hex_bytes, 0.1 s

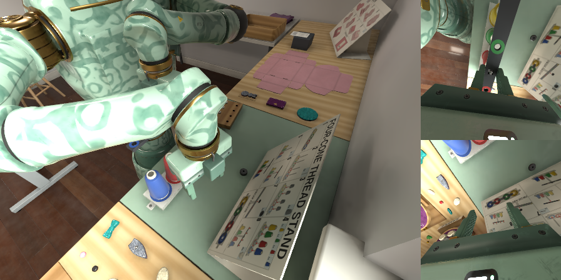R -32 362 200, 1 100 0, 75 -1 66, 68. L -129 329 399, 0 100 0, 83 0 -56, 26. Base. Camera 604, -4 75 66, 100 6 0

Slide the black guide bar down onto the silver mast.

8008008008008008006248057FA80C800800800DCA800800800
